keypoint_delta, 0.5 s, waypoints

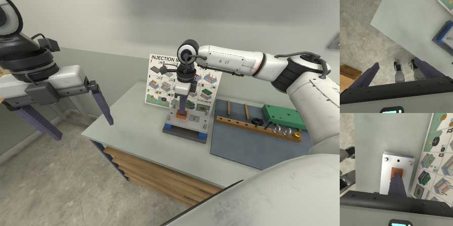R 59 373 391, 0 100 0, 31 0 95, 0. L -250 265 209, 0 100 0, 92 0 40, 128. Base. Camera 487, 0 70 71, 100 0 0

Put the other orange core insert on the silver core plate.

R570470480486500457514500543 L501499500
